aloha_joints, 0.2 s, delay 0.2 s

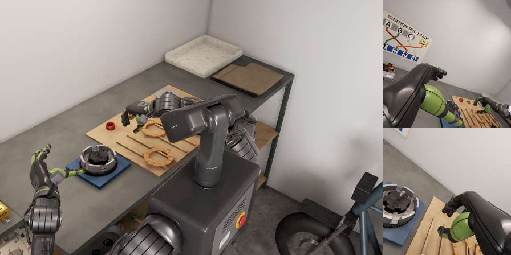R joints 44 65 -34 125 41 -77 50, 501 -299 151, 28 -2 -96, 96 -5 28, 30, tips 15 24 125, 23 69 125, 6 69 126, -10 40 66, -21 39 60. L joints 23 46 -3 140 65 -50 80, 407 107 304, 16 -96 -24, -97 -10 -24, 96, tips 15 12 123, 21 -106 124, 4 -106 125, -13 -107 122, -28 -104 102. Torso joints 381. Base. Camera -335 733 1107, 40 -71 -58, -84 -54 9
[0.402, 0.798, -0.046, 2.441, 1.127, -0.871, 1.400, 1.00, 0.015, 0.012, 0.123, 0.021, -0.106, 0.124, 0.004, -0.106, 0.125, -0.013, -0.107, 0.122, -0.028, -0.104, 0.102, 0.771, 1.129, -0.586, 2.188, 0.714, -1.337, 0.869, 0.31, 0.015, 0.024, 0.125, 0.023, 0.069, 0.125, 0.006, 0.069, 0.126, -0.010, 0.040, 0.066, -0.021, 0.039, 0.060, 0.381, 0.000, 0.000, 0.000]

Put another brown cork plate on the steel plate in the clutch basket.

[0.403, 0.798, -0.046, 2.442, 1.127, -0.872, 1.400, 1.00, 0.015, 0.012, 0.123, 0.021, -0.106, 0.124, 0.004, -0.106, 0.125, -0.013, -0.107, 0.122, -0.028, -0.104, 0.102, 0.662, 1.300, -0.609, 2.126, 0.947, -1.229, 0.790, 0.27, 0.015, 0.026, 0.125, 0.023, 0.067, 0.125, 0.006, 0.066, 0.125, -0.010, 0.040, 0.065, -0.021, 0.040, 0.059, 0.381, 0.000, 0.000, 0.000]
